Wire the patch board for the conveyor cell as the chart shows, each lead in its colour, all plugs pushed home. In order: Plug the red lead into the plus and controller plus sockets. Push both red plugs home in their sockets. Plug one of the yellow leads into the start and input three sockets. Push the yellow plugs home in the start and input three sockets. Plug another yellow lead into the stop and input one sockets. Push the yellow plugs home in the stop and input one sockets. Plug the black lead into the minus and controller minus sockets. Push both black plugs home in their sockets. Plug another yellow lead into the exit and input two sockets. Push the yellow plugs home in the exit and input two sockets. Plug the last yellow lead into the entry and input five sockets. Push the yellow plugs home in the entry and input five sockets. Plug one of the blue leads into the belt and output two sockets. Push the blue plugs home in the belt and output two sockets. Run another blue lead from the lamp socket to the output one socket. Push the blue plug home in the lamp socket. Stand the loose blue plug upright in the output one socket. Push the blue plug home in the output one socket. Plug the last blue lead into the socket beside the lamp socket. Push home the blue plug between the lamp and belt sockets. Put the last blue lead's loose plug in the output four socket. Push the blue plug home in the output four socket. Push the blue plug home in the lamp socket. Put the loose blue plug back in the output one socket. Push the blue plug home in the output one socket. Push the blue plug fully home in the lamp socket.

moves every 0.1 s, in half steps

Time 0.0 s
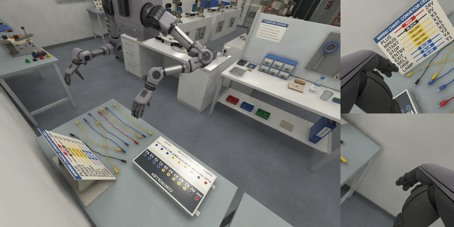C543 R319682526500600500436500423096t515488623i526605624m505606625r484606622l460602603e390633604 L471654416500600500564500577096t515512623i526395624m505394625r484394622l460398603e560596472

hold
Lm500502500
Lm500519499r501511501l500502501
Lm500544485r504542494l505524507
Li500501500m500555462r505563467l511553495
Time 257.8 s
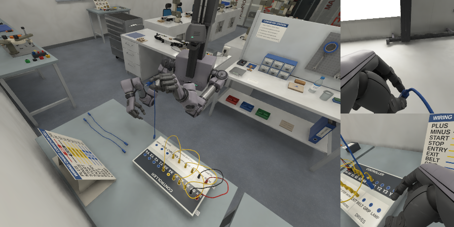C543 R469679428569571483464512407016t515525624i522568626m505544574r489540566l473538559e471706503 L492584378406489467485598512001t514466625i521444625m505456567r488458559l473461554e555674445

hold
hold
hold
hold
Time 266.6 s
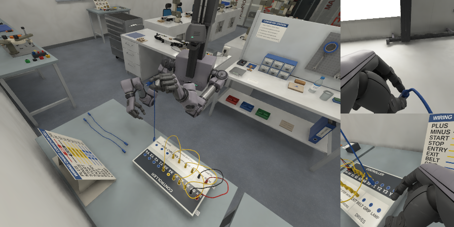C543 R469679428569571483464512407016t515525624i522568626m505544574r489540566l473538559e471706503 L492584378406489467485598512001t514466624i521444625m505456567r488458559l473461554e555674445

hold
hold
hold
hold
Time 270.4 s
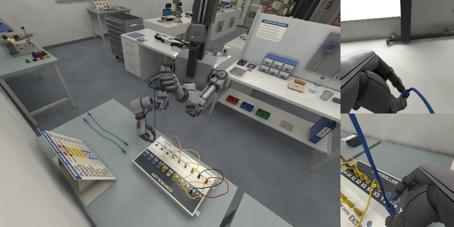C543 R489692393564576488468512406016t515525624i522568626m505544574r489540566l473538559e500695482 L492584378406489467485598512001t514467624i521444625m505456567r488458559l473461554e555674444

hold
hold
hold
hold
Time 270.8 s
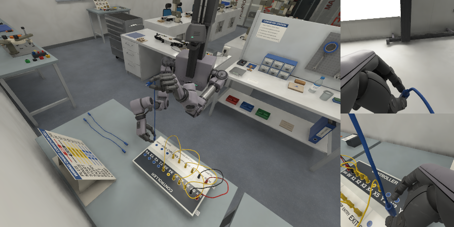C543 R489692393564576488468512406016t515525624i522568626m505544574r489540566l473538559e500695482 L492584378406489467485598512001t514467624i521444625m505456567r488458559l473461554e555674444

R503496501
R504494502
hold
hold
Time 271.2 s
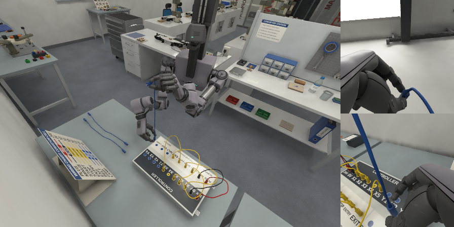C543 R489691394564576488468512406016t515525624i522568626m505544574r489540566l473538559e501695482 L492584378406489467485598512001t514466624i521444625m505456567r488458559l473461554e555674444

Rt500502500i500498500
Rt500505500i499495500
Rt500505500i499495500
Rt500505500i499494500
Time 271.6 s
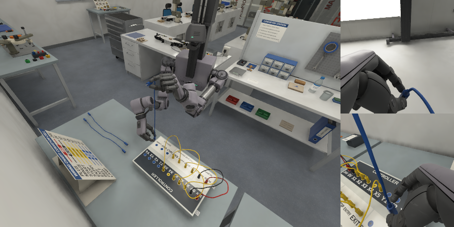C543 R489691394564576488468512406009t515529624i522563626m505544574r489540566l473538559e501695482 L492584378406489467485598512001t514466624i521444625m505456567r488458559l473461554e555674444

Rt500504500i499494500
Rt500504500i499494500
Rt500504500i499494500
Rt500504500i499494500
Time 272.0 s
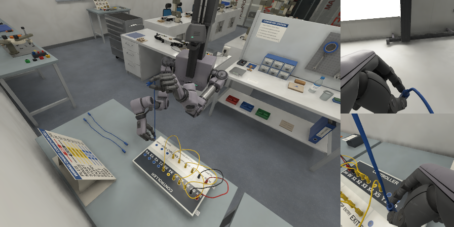C543 R489691394564576488468512406003t515533625i521558627m505544574r489540566l473538559e501695482 L492584378406489467485598512001t514466624i521444625m505456567r488458559l473461554e555674444

Rt501503499i500495498m500500499
Rt501507497i499492496m500500497r500500497l500500498
hold
Rt501510498i499492498m500500497r500500497l500500497
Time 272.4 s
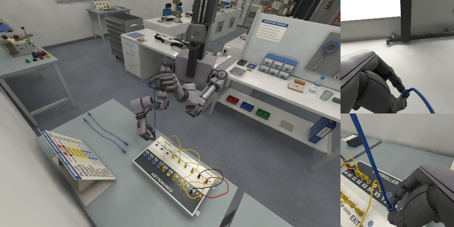C543 R489691394564576488468512406002t514533624i521556625m505544572r489540564l473538558e501695482 L492584378406489467485598512001t514466624i521444625m505456567r488458559l473461554e555674444

Ri499492498m500500497r500500497
Rt502509498m500500497r500500497l500500498
Ri499491497m500500497r500500497l500500498
hold
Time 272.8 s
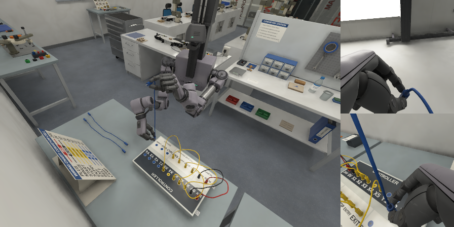C543 R489691394564576488468512406001t514534624i521556626m505544568r489540560l473538555e501695482 L492584378406489467485598512001t514466624i521444625m505456567r488458559l473461554e555674444

Rm500500497r500501498l500501498
hold
hold
Rt503508498m500501498r500501499l500501499 Lt501495499
hold
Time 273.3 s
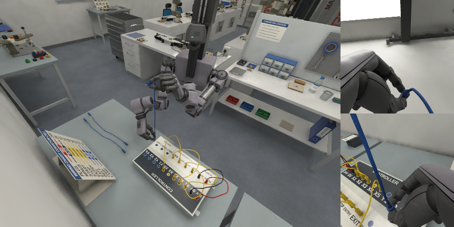C543 R489691394564576488468512406002t514534624i521556626m505544565r488541558l473539553e501695482 L492584378406489467485598512001t514467624i521444625m505456567r488458559l473461554e555674444

hold
hold
hold
hold
hold
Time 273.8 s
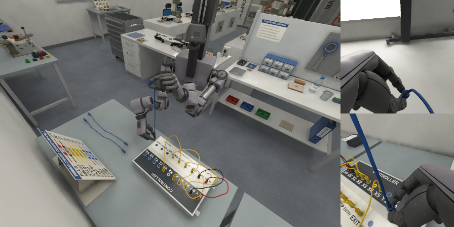C543 R489691394564576488468512406002t514534624i521556626m505545564r488542558l472539553e501695482 L492584378406489467485598512001t514467624i521444625m505456567r488458559l473461554e555674444

hold
hold
hold
hold
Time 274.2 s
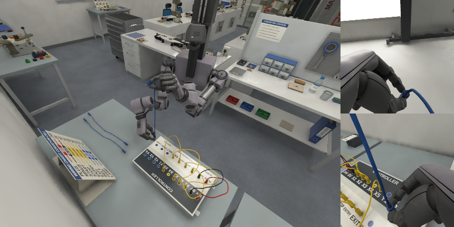C543 R489691394564576488468512406002t514534624i521556626m505545564r488542558l472539553e501695482 L492584378406489467485598512001t514467624i521445625m505456567r488458559l473461554e555674444

hold
hold
B500499501
B501491505
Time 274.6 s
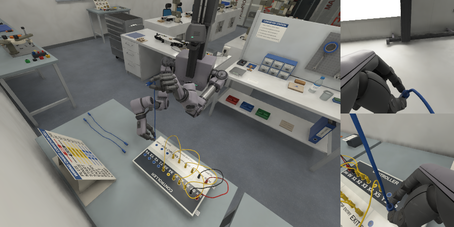C543 R490691394564576488468512406002t514534624i521556626m505545564r488542558l472539553e501695482 L492584378406489467485598511001t514467624i521445625m505456567r488458559l473461554e555674445

B502476513
R497498502 B504460522
B506449528
B506447530
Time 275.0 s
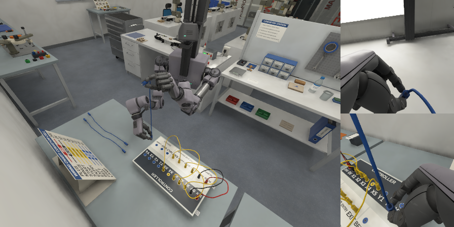C543 R484691395564576492473512405002t515534624i521556626m505545564r488542558l472539553e491695483 L487584379408490462484598511001t514467624i521445625m505456567r488458559l473461554e547674449

R499500498 B505453527
B504465520
B502482510
hold
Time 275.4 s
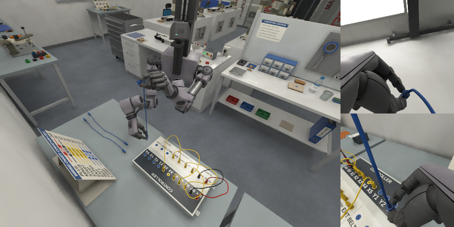C543 R477691395564576496479512403002t515534624i521556626m505545564r488542558l472539553e479695484 L482584380411489457483598510001t514467624i521445625m505456567r488458559l473461554e538674453

hold
hold
hold
hold
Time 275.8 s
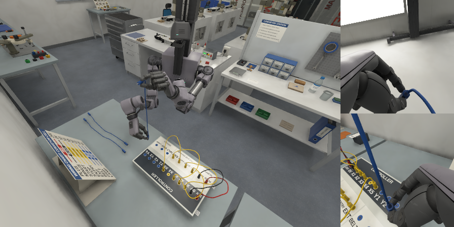C543 R479691395565576495479512403002t515534624i521556626m505545564r488542558l472539553e480695484 L483584379410489457484598510001t514467624i521445625m505456567r488458559l473461554e538674453

hold
hold
hold
hold
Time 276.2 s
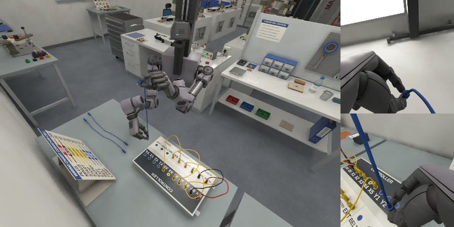C543 R479691395565576495479512403002t515534624i521556626m505545564r488542558l472539553e480695484 L483584380410489457484598510001t514467624i521445625m505456567r488458559l473461554e538674453

hold
hold
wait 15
Ri499490496r500501499l500500499
L500508500t503495499r500501501
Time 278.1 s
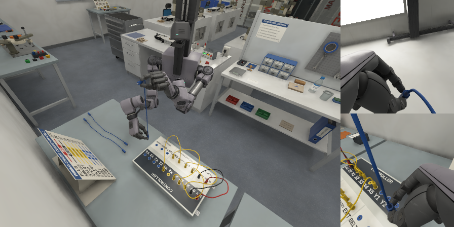C543 R479691395565576495479512403002t515534624i521556626m505545564r488542558l472539553e480695484 L483584380410489457484598510001t514467624i521445625m505456567r488458559l473461554e538674453

L500520500m500500501
R497498502 L492532503498500494500t502496499
R490498507 L479538504494500484500r500500501
R483496511499500498500 L466544506491500475500
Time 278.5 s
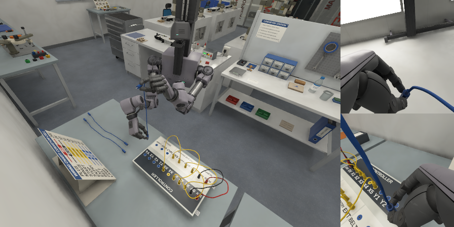C543 R478691395565576496479512403002t514533624i521556626m505545564r488543557l472539552e479695484 L482589380410492457487599509001t515467625i521445625m505456568r488459560l473461554e538677454

R480496513 L458550506488502467500
R477496516501500497500 L457552507487502463500
R476498514501500497500 L461552507488500460500
R476498514 L464552507488500460500t501494498
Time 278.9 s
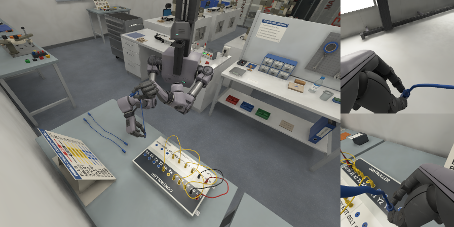C543 R473690398566575495479512403002t514533624i521556626m505545564r488543557l472539552e475697486 L472601381411512457514599499002t515467625i521445625m505456568r488459560l473461554e538677454

R477496516499500498500 L467556505486502461500t501493498i500506498r500500499
R477496516 L472556502486502461500i500507497m500500499
R476496514499500496500 L476558499488500460500t501493498i500508497m500500498r500499498l500499499
R476496514 L478558500488500460500t501495499i500503499r500499498
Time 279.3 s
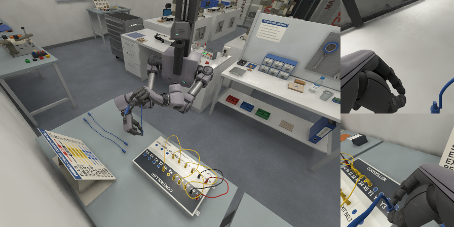C543 R469689401567574495479512403002t514533624i521556626m505545564r488543557l472539552e471698487 L466614382417532455540591490000t515462623i521450623m505456567r488459559l473461554e536675454

R474496515 L483560499486500461500t500497499m500500498l500499498
R477496516499502498500 L486564497486502461500t499502501i500497502m500501508r500502508l501502506
R477498516 L489566495488502460500t500499501i500500502
R477496516501500497500 L494568494488500460500
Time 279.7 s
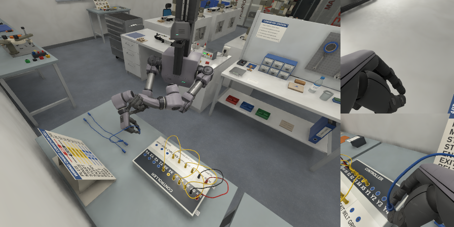C543 R464688405568573494478512403002t515533624i521556626m505545564r488543557l472539552e466700489 L464628381427549452563575481000t515462624i521448625m505457572r489460564l473463558e535674455

R476496514501500497500 L498572494488500460500t500497501i500503500
R476494514 L503580493488500460500t500496500
R482496512499500498500 L504564492490500471500t500499500i500503499
L504530495496500486500t501494498i500508497m500500499r500500498l500500499
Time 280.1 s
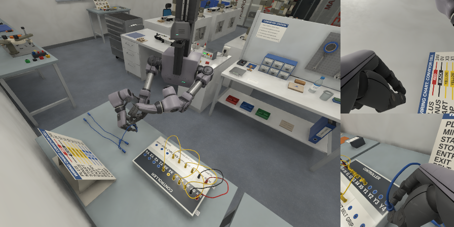C543 R459688407569572494478512403002t515533624i521556626m505545564r488543557l472539552e461701491 L464643380441561447580555475000t515460625i521449626m505457574r489460566l473463559e534675456

Lt501495498i500506498m500500497r500500497l500500498
Lr500500497l500500497
R500500500 L500502500m500500497r500500497
Lt501496499m500500497r500499498l500499498
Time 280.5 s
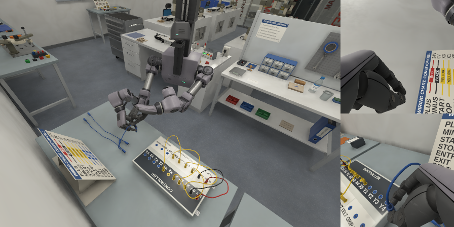C543 R459687407569572493478512403002t515533624i521556626m505545564r488543557l472539552e460701492 L465643379442562447581554475000t515460624i521450625m505457571r489460563l473463557e534675456

Lr500499498
hold
hold
Li500503499
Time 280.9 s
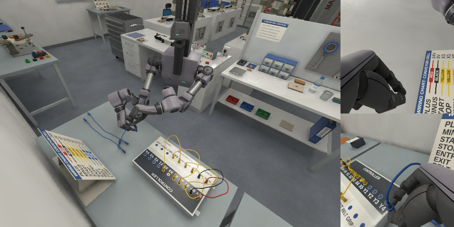C543 R459687408569572493478512403002t515533624i521556626m505545564r488543557l472539552e460701492 L465644380442562447581554475000t515460624i521450625m505457569r489459561l473462555e534675456

Lt501496499
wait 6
Lt500497498
hold
hold
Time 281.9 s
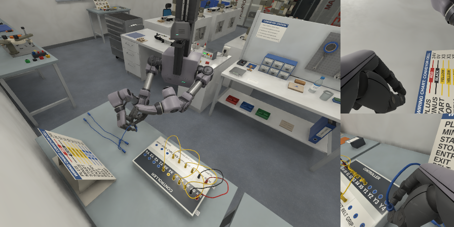C543 R459688408569572493478512403002t515533624i521556626m505545564r488543557l472539552e460701492 L465644380442562447581554475000t514460624i521451625m505457569r489459561l473462555e534675456

R499500498499500503500 L504500495500496500500i500502499
R501500497499498506500 L509502489503492501500t500501500i500497500m500500502r500500501l500500501
R501500494498496511500 L517504479507486500500t500508500i501487501m500500504r500501504l500501503
R501500494497496514500 L527508468509478499500t501512500i502480502m500500505r500501505l500501504
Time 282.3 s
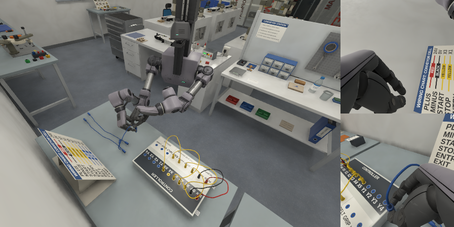C543 R459688407565576494479510403002t515533624i521556626m505545564r488543557l472539552e461700491 L467644376446564445582555483000t514465624i521445626m505457571r489460563l473462557e534675456

R501500490496494519500 L537510461512472497500i502485500
R499502488496492522500 L543512457515466497500t501506500i501493499
R499502488495492525500 L548510456515464497500
R497502488495494525500 L551512458515464497500
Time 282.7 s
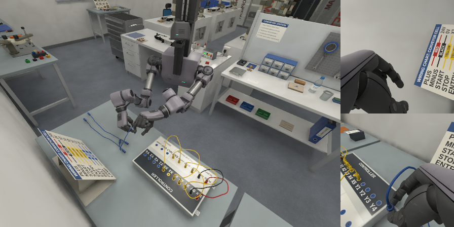C543 R458688405555584494483505402002t515533624i521556626m505545564r488543557l472539552e465698488 L476647368459570441584554505012t515473624i522434626m505457574r489460566l473463559e535675455

R498500487495494525500 L555512460513464498500
R497502488495492525500 L556512462513464498500t500499501i500501500
R497502488495492525500 L559512465515464497500
R496502486495492525500 L561510469515464497500
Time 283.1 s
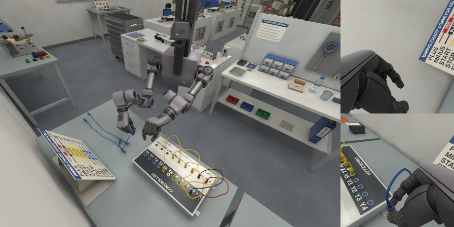C543 R457689402537593494488498401002t515533624i521556626m505545564r488543557l472539552e469696485 L490650360477577441579550535011t515472625i522435625m505457574r489460566l473463559e537675454

R497502485495492525500 L563512472514464496500
R497504485495494525500 L564512477514464496500
R494504484495494525500 L564512481515464497500
R494504484495492525500 L567512484515464497500
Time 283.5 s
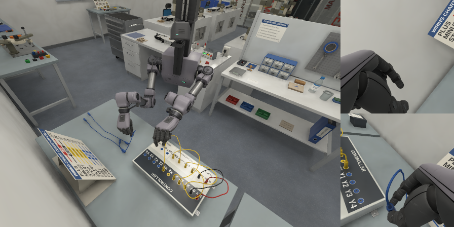C543 R455690399521597492494493400002t515533624i521556626m505545564r488543557l472539552e474694484 L504653355493584446568544559011t515472625i522435625m505457574r489460566l473463559e538675453

R494502484495492525500 L568512486515464497500
R496502483495492525500 L570512489515464497500
R495502482495492525500 L570512494517464496500
R495504482495492525500 L568512498517466496500
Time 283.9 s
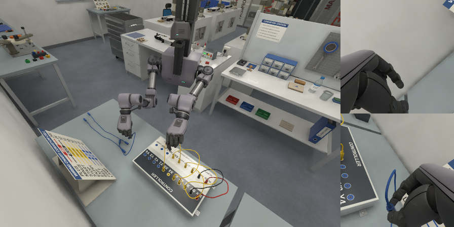C543 R453691395504599489502489401002t515533624i521556626m505545564r488543557l472539552e477692482 L519655354507589456551535579011t515472625i522435625m505457574r489460566l473463559e541674451

R495504482494494523500 L568512500515466497500
R496504483494494523500 L568512505515464497500
R496506483495492525500 L569514509515464497500
R495506482495492525500 L567512513515466497500
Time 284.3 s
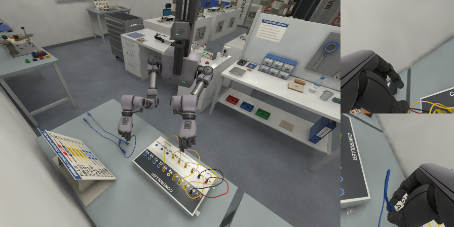C543 R452691391487598486509487401002t515533624i521556626m505545564r488543557l472539552e481691482 L533658355518593469530525592011t515472625i522435625m505457574r489460566l473463559e544674449

R495506482495492525500 L566512516517464496500
R497504481494494523500 L563512518517466496500
R499504484494494521500 L553510518512470497500
R498502487497496517500 L541508514509478496500
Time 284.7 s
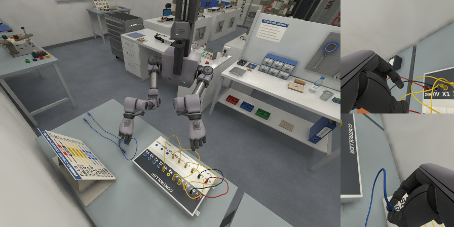C543 R451692388473595481516485402002t515533624i521556626m505545564r488543557l472539552e484691482 L546661360525595482509516598011t515472625i522435625m505457574r489460566l473463559e547674447

L520504508506488498500
L507502503
hold
hold
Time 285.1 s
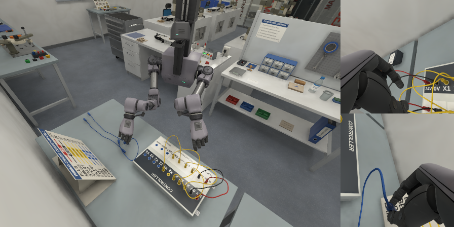C543 R450692387471594481516485402002t515533624i521556626m505545564r488543557l472539552e485691482 L547661360526595485506514599011t515472625i522435625m505457574r489460566l473463559e548674447

hold
hold
hold
hold
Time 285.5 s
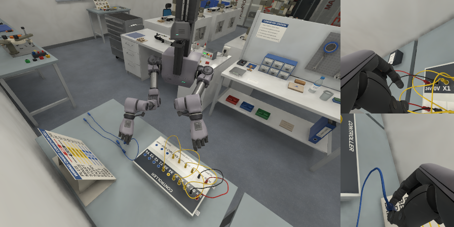C543 R450692387471594481516485402002t515533624i521556626m505545564r488543557l472539552e485691482 L547661360526595485506514599011t515472625i522435625m505457574r489460566l473463559e548674447

hold
hold
hold
hold
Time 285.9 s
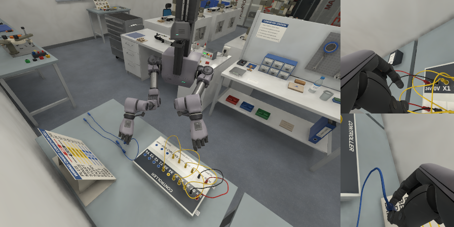C543 R450692387471594481516485402002t515533624i521556626m505545564r488543557l472539552e485691482 L547661360526595485506514599011t515472625i522435625m505457574r489460566l473463559e548674447

hold
B500500499
B499501494
B496502485
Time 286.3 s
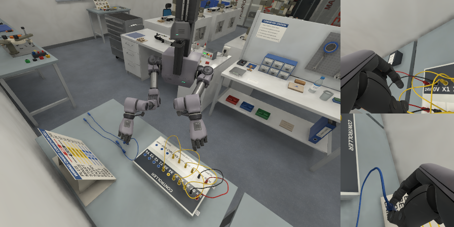C543 R449692388471594481515485402002t515533624i521556626m505545564r488543557l472539552e484691482 L546661360526595485507514599011t515472625i522435625m505457574r489460566l473463559e547674447

B494504474
B491505463
B490507454
B487508445
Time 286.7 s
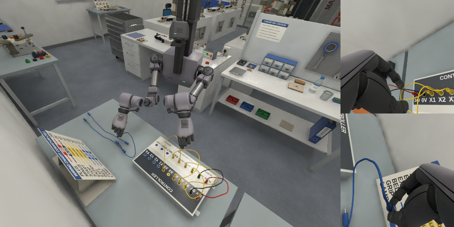C543 R435692401469594485504485401002t515533624i521556626m505545564r488543557l472539552e481691490 L528661363524595482518514597011t515472625i522435625m505457574r489460566l473463559e540674449

B486509439
B484510431
B483512424
B482513419
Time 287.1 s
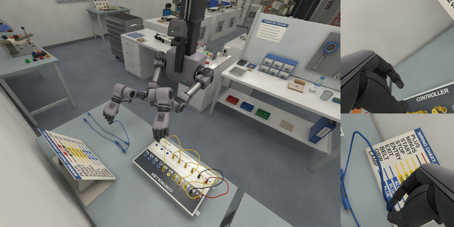C543 R417692425467594490487485402002t515533624i521556626m505545564r488543557l472539552e477691506 L502661371521595478534514593011t515472625i522435625m505457574r489460566l473463559e527674454

B482513419
B482513417
B482513416
B481513416
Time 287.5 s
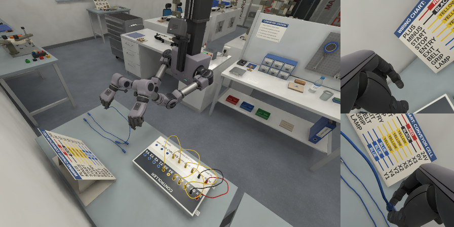C543 R399692462465594498465485408002t514533624i521556626m505545564r488543557l472539552e477691526 L469661389515595474555514582011t515472625i522435625m505457574r489460566l473463559e513674463

B481513416
B482513418
B483512424
B484511430
